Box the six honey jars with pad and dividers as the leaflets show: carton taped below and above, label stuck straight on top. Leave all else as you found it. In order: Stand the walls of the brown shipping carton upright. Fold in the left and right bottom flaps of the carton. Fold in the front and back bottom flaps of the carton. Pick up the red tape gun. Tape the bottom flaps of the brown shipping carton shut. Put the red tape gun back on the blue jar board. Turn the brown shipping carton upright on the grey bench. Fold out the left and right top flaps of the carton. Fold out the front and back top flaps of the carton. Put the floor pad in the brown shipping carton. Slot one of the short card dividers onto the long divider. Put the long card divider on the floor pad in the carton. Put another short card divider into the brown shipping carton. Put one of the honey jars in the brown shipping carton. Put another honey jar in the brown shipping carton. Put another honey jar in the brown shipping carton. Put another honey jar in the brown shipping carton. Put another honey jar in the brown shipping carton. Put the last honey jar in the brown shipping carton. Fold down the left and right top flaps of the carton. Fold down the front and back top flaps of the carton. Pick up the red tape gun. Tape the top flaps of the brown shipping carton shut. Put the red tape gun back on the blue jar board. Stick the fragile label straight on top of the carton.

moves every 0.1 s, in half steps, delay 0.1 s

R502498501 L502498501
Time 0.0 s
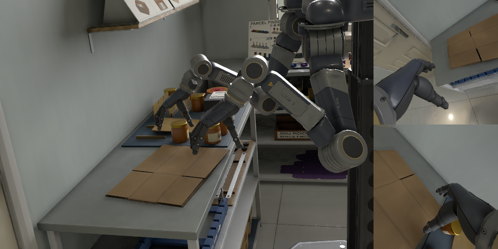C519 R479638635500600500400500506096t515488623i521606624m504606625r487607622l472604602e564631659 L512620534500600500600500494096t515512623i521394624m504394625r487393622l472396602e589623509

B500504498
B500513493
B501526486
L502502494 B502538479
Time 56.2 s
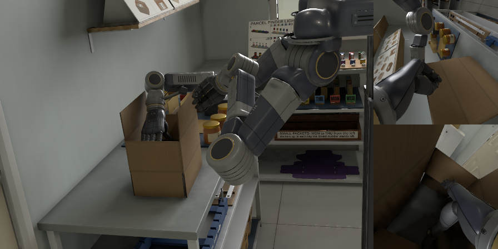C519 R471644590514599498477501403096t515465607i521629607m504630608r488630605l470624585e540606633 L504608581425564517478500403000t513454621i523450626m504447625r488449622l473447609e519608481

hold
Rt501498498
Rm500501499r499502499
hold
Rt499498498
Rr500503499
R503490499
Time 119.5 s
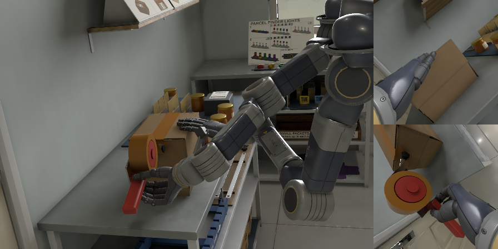C519 R460628508403499525513584552017t513532624i518566626m504562625r487557620l473558609e546592539 L502639581446577535562564455030t555396575i527356597m504347602r482355597l460377585e559635475

R499496504497500505500
R500496507492500509500i499473489
R503498514494500505500i498475490
R505496518i495478491m500492497 Ll499510510
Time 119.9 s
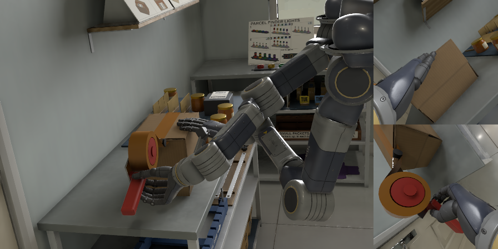C519 R460628509403497525510587549017t514532624i526564625m504562625r487558620l473558609e546593542 L502639581446577535562564455030t555396575i527356597m504347602r482355597l460377585e559635475

R505498521500500500500t502538482i492484494r501492497
R505498518t502537483i495479492 Li500501501
R504498512i496476490
R502498504 Ll499510509
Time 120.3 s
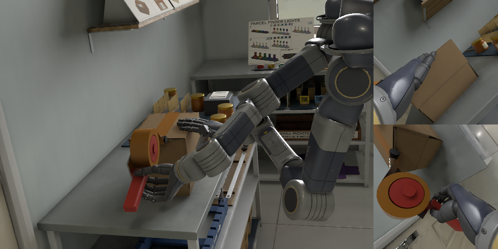C519 R461628512403497525509587548016t514532624i523565626m503562625r487559620l472558609e544595548 L502639581446577535562564455030t555396575i527357597m504347602r482355597l460377585e559635475

R497498486
R496498471
R499498477 Ll500510509
Rt500535484i497473489
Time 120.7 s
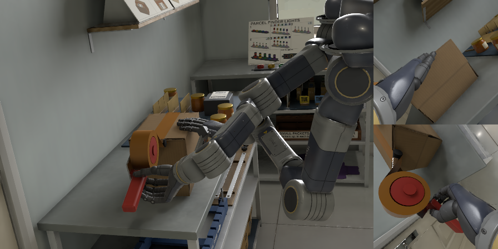C519 R460628510403497525510587548016t515532624i523566626m503562625r487557620l472558609e545594543 L502639581446577535562564455030t555396575i526357597m504347602r482355597l459377585e559635475

hold
hold
R499476487496500499500t498534484i504468487 Ll500510510
R496448473489500502500t493532484i505466486r500502502 Li501501502
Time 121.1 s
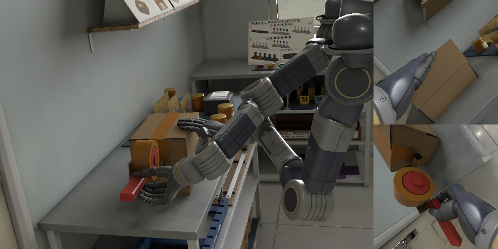C519 R460628509403497525510588547015t520535624i514569626m503562625r488553618l472558609e545593542 L502639581446577535562564455030t555396575i527356597m504347602r482355597l460377585e559635475

R497418479485500504500
R502400494481500504500i500467487r500499500
R501390506476500503500i498469487r501495498
R502390508475500505500 Li500501501
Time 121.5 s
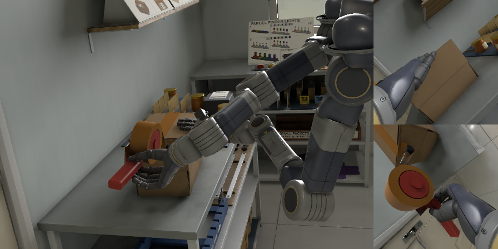C519 R459612504403498526507593536016t517534624i521568626m504562626r487557621l472558609e542587544 L502639581446577535562564455030t555396575i527356597m504347602r482355597l460377585e559635475

R502394511477500506500i497470488
R505398518478500504500t496536483i492478491r501491496e480464532
R508410542478500504500t499538482i493481492m501494497e478474553 Li500500499
R511422566479502505500i496477490
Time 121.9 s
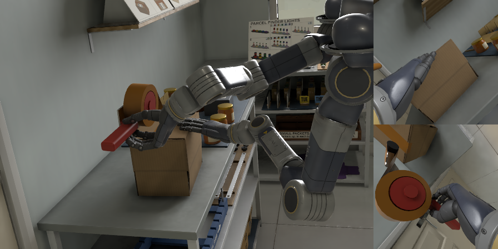C519 R460589507403500526504599517016t515531624i525563625m504561625r488558621l472558609e537580552 L502639581446577535562564455030t555396575i527356597m504347602r482355597l460377585e559635475

R513432579481502504500t498536483i497474489r501494497 Li500501501
R516432583481500504500
R516434586481500504500 Li500500501
R515434585481500504500
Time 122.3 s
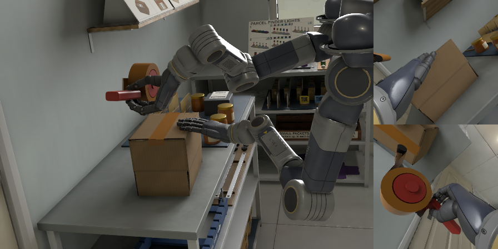C519 R463573523403501526501600499016t517532624i525566626m505561625r488557620l472558609e534579568 L502639581446577535562564455030t555396575i527356597m504347602r482355597l460377585e559635475

R515434585481500504500 Li499500500
R515438588481502504500 L501514498i499503503
R517466599483502503500 L501500498i499504504
R519494610486500503500i495473489m500494498 L500484493i499504504
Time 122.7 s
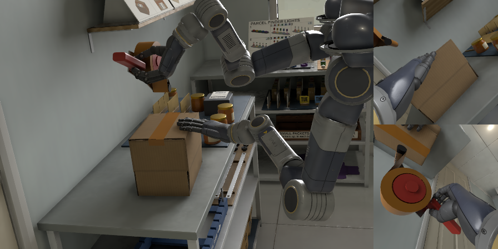C519 R466559542403503525498598483016t517532624i525566626m505561625r488557620l472558609e535579583 L502639581446577535562564455030t555396575i527356597m504347602r482355597l460378586e559635475

R520506616486500503500 L502472472i500499497l500509507
R521504614488502504500 L506462448i500496494l500505504
R524502611489502502500 L504456427501498496500i501495494l500502501
R525502612489500502500t495534483i498471488 L492456417500500493500l501493494
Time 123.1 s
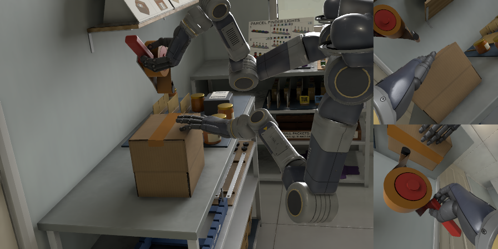C519 R470559567403503525496596471016t518533624i522567626m504561625r488556619l472558609e542588600 L503633575449578535565562455028t555396575i526360601m504347602r482355597l460387594e562636472

R524504613489500502500 L477458414498500492500l500491492
R520508613487502501500 L465460413498500489500l500492492
R518514612489502502500i505468487 L456460412498500489500
R519522607492500502500 L452460414498500489500
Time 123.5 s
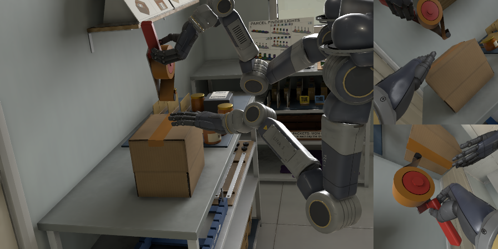C519 R475561593403504525494592461016t518534624i515567626m503562625r489553618l472558609e553596613 L498624557454582534569557455028t556396575i527359600m504347602r482355597l460379587e571638467

R522538600494500501500 L452460414497500486500
R520554591i499470488e555552508 L453460412497500486500e444486476
R518566587 L453460412498500489500e439480468
R517572585 L451460413498500489500
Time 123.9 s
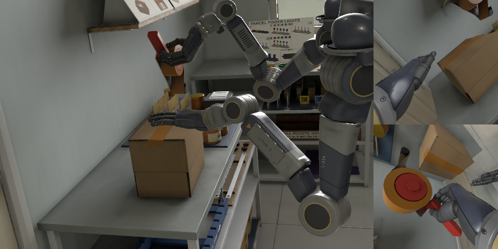C519 R479570616403505524493589455017t517533624i522566626m504562625r488556620l472558609e566606618 L487616538462586533574550454028t556396575i527359600m504347602r482355597l460377585e564636464

R517572585 L451460413499500487500
R516568579 L456462419499500487500
R512540547 L473476450498500492500
R507510512i497472488m500494498r500493497 L492492483
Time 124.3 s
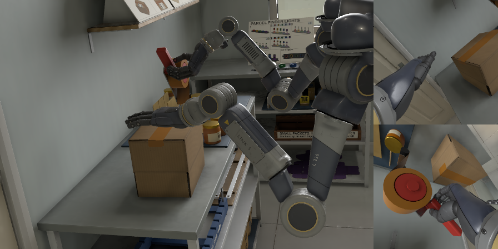C519 R482586635403505524493589455017t517533624i522566626m504562625r488556620l472558609e578616617 L476607519470590532578542453028t556396575i527359600m504347602r482355597l460377585e551630456

hold
hold
hold
hold
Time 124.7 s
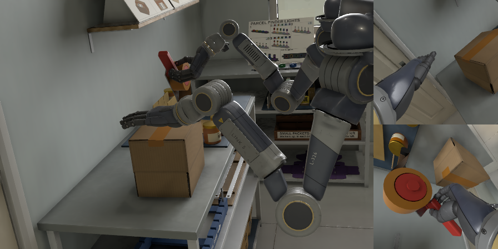C519 R483588637403505525493589455017t517533624i522567626m504562626r488556620l472558609e579617617 L475606517471591531578541453028t555396575i527359600m504347602r482355597l460377585e549629455

Rr501492496
R502496494
hold
hold
